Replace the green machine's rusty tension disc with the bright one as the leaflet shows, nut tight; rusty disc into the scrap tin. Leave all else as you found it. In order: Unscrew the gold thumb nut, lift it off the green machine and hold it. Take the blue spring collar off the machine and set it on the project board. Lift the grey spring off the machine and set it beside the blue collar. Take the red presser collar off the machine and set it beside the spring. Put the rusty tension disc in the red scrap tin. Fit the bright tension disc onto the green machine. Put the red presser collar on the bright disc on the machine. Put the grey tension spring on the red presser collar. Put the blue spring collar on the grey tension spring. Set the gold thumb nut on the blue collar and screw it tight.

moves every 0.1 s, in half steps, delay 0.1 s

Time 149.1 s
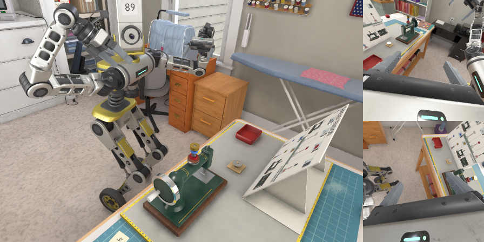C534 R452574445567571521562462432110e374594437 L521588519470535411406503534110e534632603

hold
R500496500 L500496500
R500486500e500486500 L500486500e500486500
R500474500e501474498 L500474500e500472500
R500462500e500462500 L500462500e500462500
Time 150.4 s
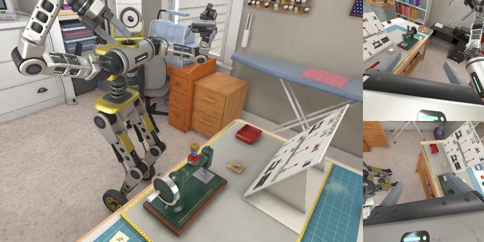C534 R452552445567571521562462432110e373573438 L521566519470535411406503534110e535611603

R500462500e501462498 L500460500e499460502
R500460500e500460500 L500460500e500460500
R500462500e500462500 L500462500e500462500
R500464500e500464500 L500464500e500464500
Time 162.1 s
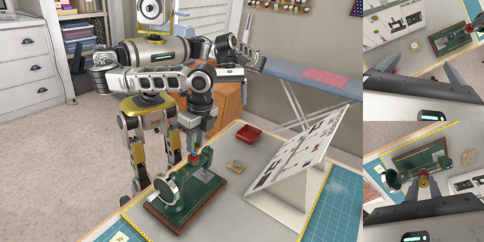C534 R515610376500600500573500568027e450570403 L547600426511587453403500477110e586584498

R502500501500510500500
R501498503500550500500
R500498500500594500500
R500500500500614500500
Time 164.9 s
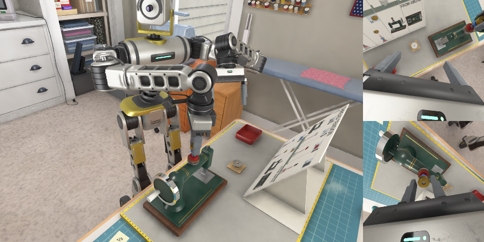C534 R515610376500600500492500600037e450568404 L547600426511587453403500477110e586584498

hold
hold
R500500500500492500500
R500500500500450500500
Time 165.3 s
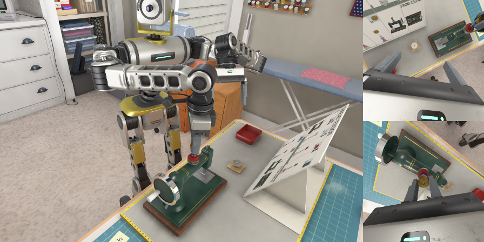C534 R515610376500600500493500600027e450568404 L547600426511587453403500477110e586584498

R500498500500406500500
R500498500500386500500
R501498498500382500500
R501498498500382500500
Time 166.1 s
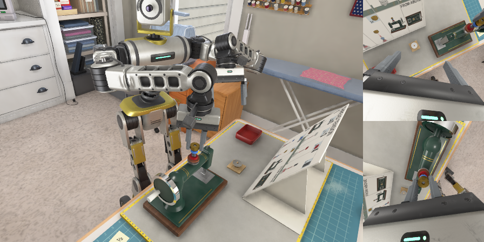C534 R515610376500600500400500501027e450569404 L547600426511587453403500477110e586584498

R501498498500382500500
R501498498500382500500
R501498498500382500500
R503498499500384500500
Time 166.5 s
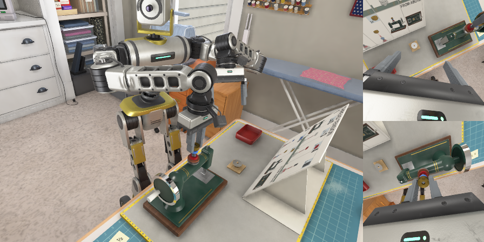C534 R515610376500600500437500422027e450569403 L547600426511587453403500477110e586584498

R503496499500384500500
R503496499500382500500
R503496499501382498500
R502496501501382498500
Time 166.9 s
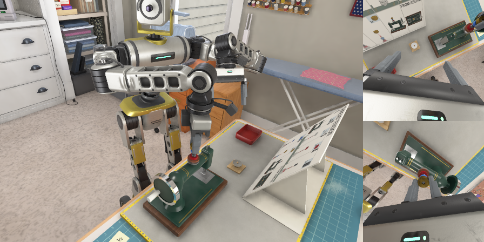C534 R515610376500600500521500402027e450569403 L547600426511587453403500477110e586584498

R502496501500382500500
R502496501500382500500
R502496501500382500500
R502496501500382500500
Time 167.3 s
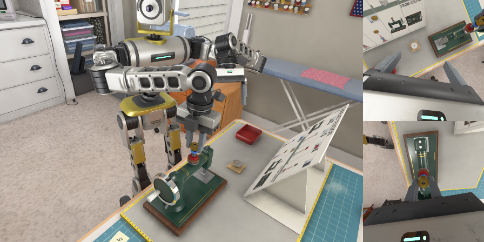C534 R515610376500600500590500456027e450570403 L547600426511587453403500477110e586584498

R502496501500382500500
R500496500500382500500
R500496500500390500500
R500496500500432500500
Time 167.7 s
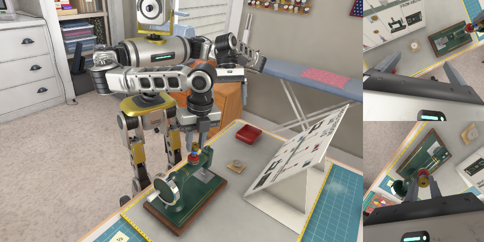C534 R515610376500600500591500542027e450570403 L547600426511587453403500477110e586584498

R500496500500476500500
hold
hold
R500498500500500500510
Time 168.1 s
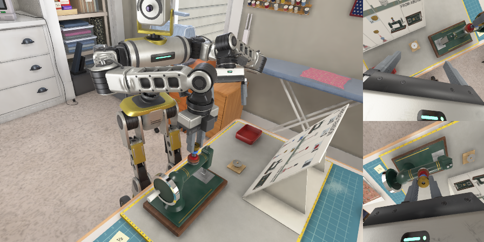C534 R515610376500600500573500568027e450570403 L547600426511587453403500477110e586584498

R500498500500508500509
R500500500500550500500
R500502500502594501500
R500502500502614501500
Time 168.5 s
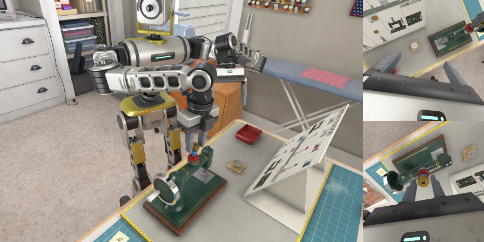C534 R515609376500600500583500555036e450570403 L547600426511587453403500477110e586584498

R499502502500618500500
R499502502500618500500
R498500499500618500500
R501500498500618500500e499490502
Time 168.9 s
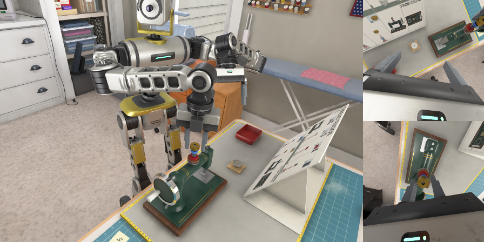C534 R515610376500600500596500471036e450570403 L547600426511587453403500477110e586584498

R500500500500618500500
R500500500500618500500
R500500500500618500500
R500500500500618500500
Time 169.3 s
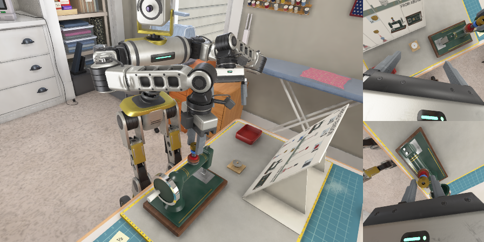C534 R515610376500600500536500407036e450569404 L547600426511587453403500477110e586584498

R500500500500618500500
R500500500500618500500
R500500500500618500500
R500500500500616500500
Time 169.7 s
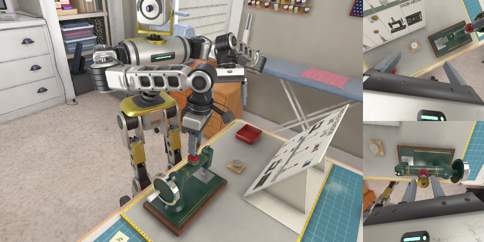C534 R515610376500600500440500420036e450568404 L547600426511587453403500477110e586584498

R500498500500616500500
R500498500500618500500
R500500500500618500500
R500500500500618500500
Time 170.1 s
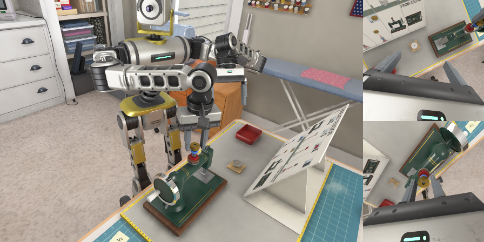C534 R515609376500600500401500485036e450568404 L547600426511587453403500477110e586584498

R500500500500618500500
R500500500500618500500
R500500500500618500500
R500500500502618501500
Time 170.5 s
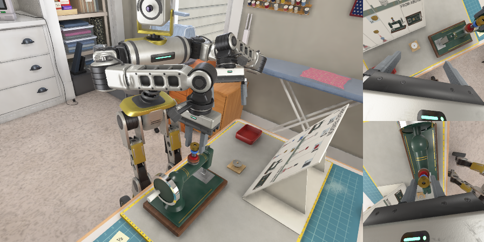C534 R515610376500600500427500568036e450568404 L547600426511587453403500477110e586584498

R500500500502610501500
R500500500500568500500
R500500500500524500482
hold
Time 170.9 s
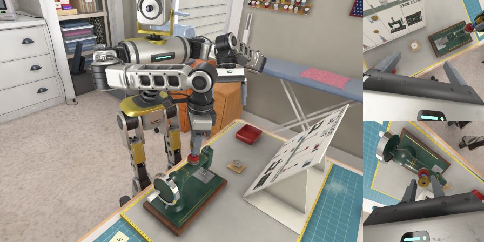C534 R515609376500600500492500600036e450567404 L547600426511587453403500477110e586584498

hold
hold
R500502500500490500500
R500500500500450500500
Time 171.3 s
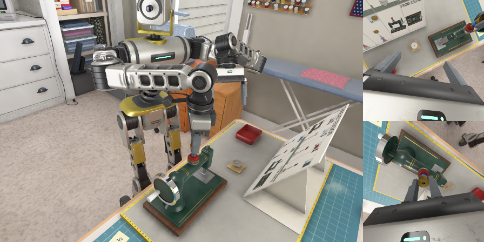C534 R515609376500600500494500600027e450567404 L547600426511587453403500477110e586584498

R500500500500406500500
R500500500500386500500
R500500500500382500500
R501500498501382498500
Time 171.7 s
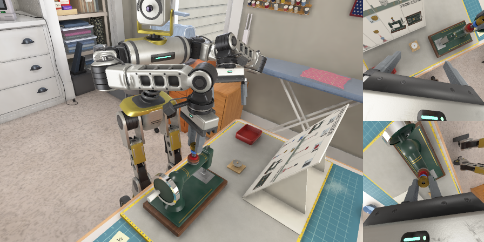C534 R515609376500600500439500579027e450568404 L547600426511587453403500477110e586584498

R501500498501382498500
R501500498498382499500
R501500498498382499500
R501500498501382498500
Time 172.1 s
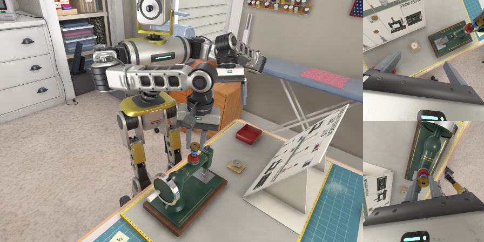C534 R515609376500600500400500501027e450568404 L547600426511587453403500477110e586584498

R501500498501382498500
R501500498501382498500
R501498498501382498500
R503498499501382498500
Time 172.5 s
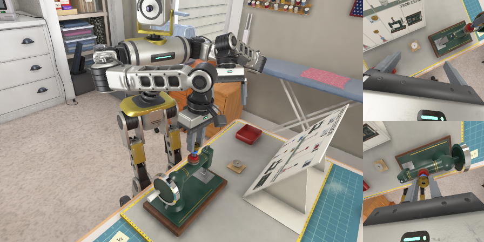C534 R515609376500600500437500422027e450569404 L547600426511587453403500477110e586584498

R503498499501382498500
R503498499501382498500
R500498500501382498500
R500498500501382498500
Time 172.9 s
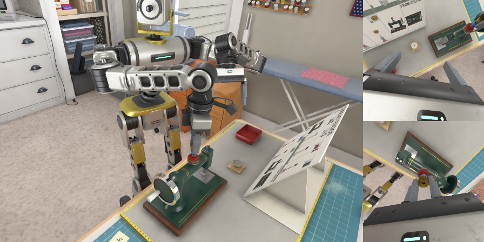C534 R515609376500600500521500402027e450569404 L547600426511587453403500477110e586584498

R502498501500382500500
R502498501500382500500
R502498501500382500500
R500498500500382500500
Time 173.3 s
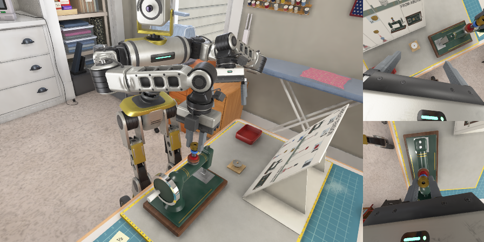C534 R515609376500600500590500456027e450570403 L547600426511587453403500477110e586584498

R500498500500382500500
R500498500500382500500
R500496500500390500500
R500496500500432500500
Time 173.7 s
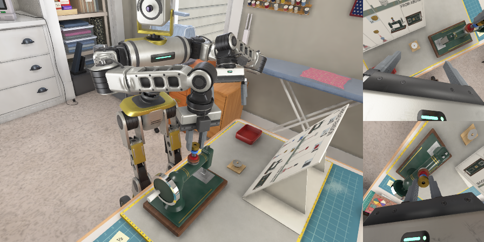C534 R515609376500600500590500543027e450570403 L547600426511587453403500477110e586584498

R500498500500476500500
hold
hold
R500498500500500500510
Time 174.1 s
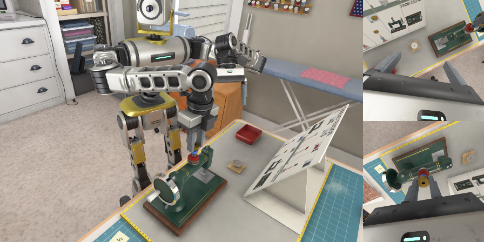C534 R515609376500600500573500568027e450570403 L547600426511587453403500477110e586584498

R500500500500510500500
R500502500500550500500
R500504500500594500500
R500502500500614500500
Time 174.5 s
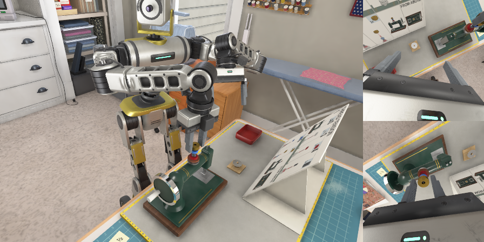C534 R515609376500600500583500555037e450570403 L547600426511587453403500477110e586584498

R500500500500618500500
R500500500500618500500
R500500500500618500500
R500500500500618500500e497492501
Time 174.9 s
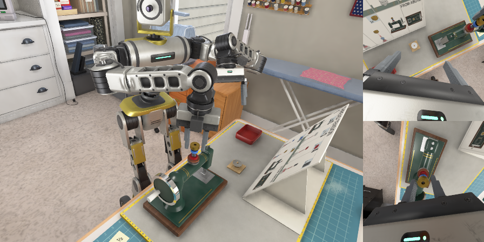C534 R515609376500600500596500471037e450570403 L547600426511587453403500477110e586584498

R500500500500618500500
R500500500500618500500
R500500500501618498500
R500500500500618500500
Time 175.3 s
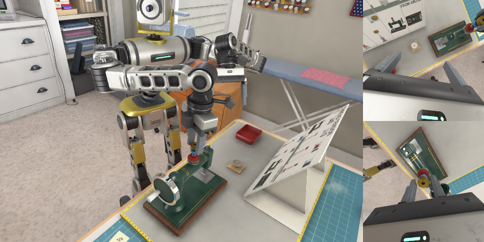C534 R515609376500600500536500407037e450569404 L547600426511587453403500477110e586584498

R500500500500618500500
R502500501500618500500
R500500500500618500500
R500500500500616500500
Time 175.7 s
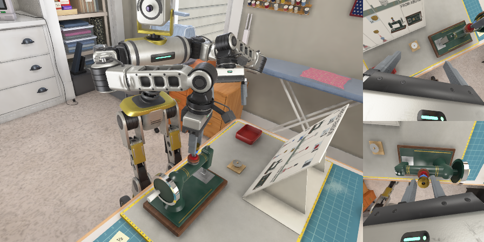C534 R515609376500600500450500414037e450569404 L547600426511587453403500477110e586584498

R500500500500616500500
R500500500500618500500
R500500500500618500500
R498500499500618500500
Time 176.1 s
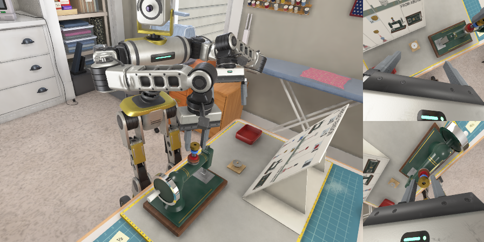C534 R515609376500600500401500485037e450568404 L547600426511587453403500477110e586584498

R498500499500618500500
R500500500500618500500
R500500500502618501500
R500498500502618501500
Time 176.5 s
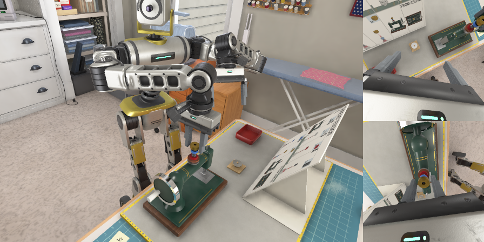C534 R515609376500600500427501568037e449568404 L547600426511587453403500477110e586584498

R500498500500610500500
R502500501500568500500
R500500500500524500482
hold
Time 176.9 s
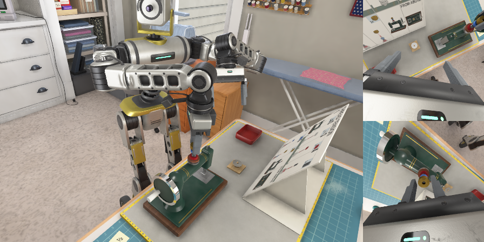C534 R515609376500600500492500600037e450568404 L547600426511587453403500477110e586584498

hold
R500500500
R500500500500490500500
R500500500500450500500
